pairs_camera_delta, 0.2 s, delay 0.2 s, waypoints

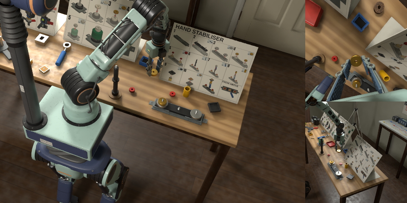R 6 -155 1827, -11 62 78, 83 -38 42, 41. Base. Camera 1425, 11 -62 -77

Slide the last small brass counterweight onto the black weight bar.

position x=+81 y=+54 z=-45 rotation rx=-0.2 ry=+0.2 rz=+0.2 grip=-10 | base forward=+0 left=+0 turn_left=+0.0
